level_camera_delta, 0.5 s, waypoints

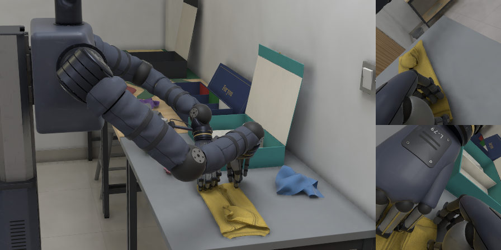R 164 732 1691, 0 100 0, -19 0 98, 28, tips 15 25 124, 21 68 125, 4 68 125, -12 69 122, -27 71 109. L 58 734 1666, 0 100 0, -19 0 98, 27, tips 15 -26 124, 21 -68 126, 4 -68 125, -13 -69 122, -27 -71 110. Base. Camera 1556, 1 31 95, 100 -2 0

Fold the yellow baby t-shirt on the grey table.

R500506500500500500499t500500500i500500500m500500500r500500500l500500500 L500504500500500500501t500500500i500500500m500500499r500500500l500500500 B500500500
